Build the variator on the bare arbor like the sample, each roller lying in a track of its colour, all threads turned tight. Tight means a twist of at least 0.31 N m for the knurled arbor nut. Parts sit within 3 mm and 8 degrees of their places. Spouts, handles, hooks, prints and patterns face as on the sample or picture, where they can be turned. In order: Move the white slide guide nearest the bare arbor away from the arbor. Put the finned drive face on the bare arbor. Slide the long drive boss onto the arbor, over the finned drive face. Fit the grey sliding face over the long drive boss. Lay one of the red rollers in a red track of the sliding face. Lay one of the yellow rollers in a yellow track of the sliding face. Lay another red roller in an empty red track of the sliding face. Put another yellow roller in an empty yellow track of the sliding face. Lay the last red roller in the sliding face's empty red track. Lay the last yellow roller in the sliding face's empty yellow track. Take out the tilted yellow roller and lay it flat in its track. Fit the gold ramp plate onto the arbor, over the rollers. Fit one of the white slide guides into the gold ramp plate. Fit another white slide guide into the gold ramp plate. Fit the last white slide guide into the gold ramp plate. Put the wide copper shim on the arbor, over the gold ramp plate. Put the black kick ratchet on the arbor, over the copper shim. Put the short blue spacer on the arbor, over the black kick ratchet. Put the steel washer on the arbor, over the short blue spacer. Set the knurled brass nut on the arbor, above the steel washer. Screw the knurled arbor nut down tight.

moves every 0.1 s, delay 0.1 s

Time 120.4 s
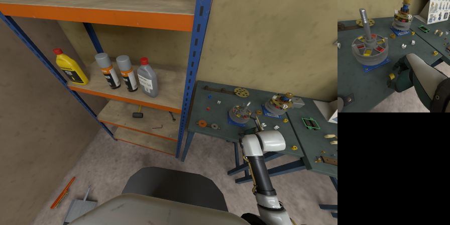C553 R602647326479591537594507534021t515522624i516572625m506544574r490540566l478539559e579626222 E509551

R494500502489539494500
R494500503490536495500
R495499502492529496500
R497499502494520497500
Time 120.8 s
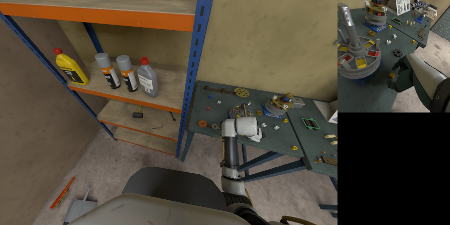C553 R602647326502596530599503485021t515522624i516572625m506544574r490540566l478539559e554633243 E509551

hold
hold
hold
R499498499500500500500
Rt499504500i499496500
